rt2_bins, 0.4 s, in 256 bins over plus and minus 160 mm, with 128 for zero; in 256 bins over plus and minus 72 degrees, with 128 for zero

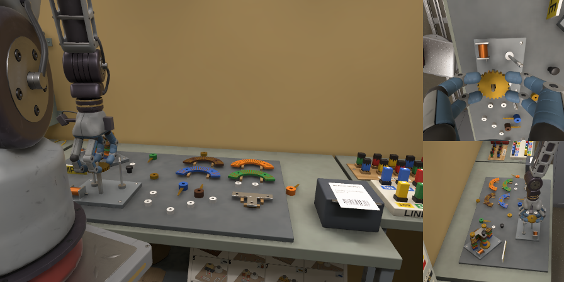R 593 220 95, -1 0 -100, 97 24 -1, 37, tips 19 -27 131, 18 26 131, -18 27 131, -18 -28 131. Base. Camera 84 -312 388, 87 38 -31, 40 -92 1

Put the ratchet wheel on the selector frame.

0 128 128 125 128 128 128 211 128 128 128 128 128 128 128 128 128 128 128 128 128 128 128
